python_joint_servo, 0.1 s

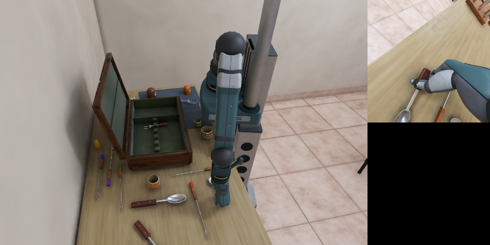R joints -88 48 103 19 -17, 69 488 14, 16 -43 -89, -21 86 -46, 0, tips 52 36 120, 20 45 119, 5 40 64. Torso joints 699. Base. Camera 163 1047 842, 6 -78 -63, -100 -7 0
arm.servo_j([-1.543, 0.834, 1.794, 0.339, -0.295])
arm.gripper.move(0.000)
arm.move_thumb(0.052, 0.036, 0.120)
arm.move_index(0.020, 0.045, 0.119)
arm.move_middle(0.005, 0.040, 0.064)
torso.move(0.699)
base.move(0.000, 0.000, 0.000)

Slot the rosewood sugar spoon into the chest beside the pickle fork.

arm.servo_j([-1.541, 0.749, 1.818, 0.399, -0.297])
arm.move_thumb(0.049, 0.040, 0.120)
arm.move_index(0.020, 0.041, 0.117)
arm.move_middle(0.005, 0.040, 0.063)
